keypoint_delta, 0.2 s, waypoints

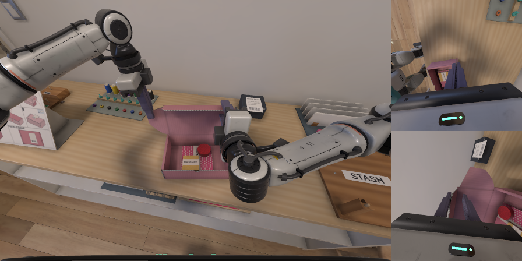R 90 297 348, 1 26 97, 0 97 -26, 36. L -161 345 380, 8 100 0, 1 0 100, 2. Base. Head 0 49. Camera 540, 0 75 66, 100 0 0

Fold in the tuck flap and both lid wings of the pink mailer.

R507461517500571485500551461 L499500500502500495502500504 B500500500 E499500
